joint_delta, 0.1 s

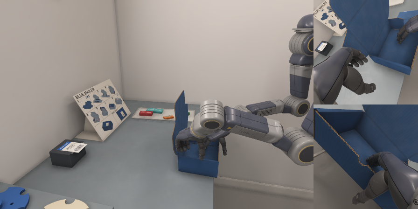R joints -18 0 -10 85 -10 -45 18, 445 -23 814, 6 5 -100, 97 25 7, 96, tips 15 -12 123, 21 106 124, 4 105 126, -12 107 122, -28 105 102. L joints 13 29 4 80 34 -94 -49, 525 211 959, -10 -11 -99, -74 67 0, 62, tips 15 -8 124, 21 -85 126, 4 -85 125, -12 -86 121, -27 -88 109. Torso joints 697. Base. Camera 482 865 1388, 25 -90 -35, -97 -26 -3

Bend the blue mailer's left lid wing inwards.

R502508502483514480494491t500499501i500500500m499489502r499499500l500500500 L501542522447470538599501t500500500i500500500m500500500r500500500l500500500 B500500500
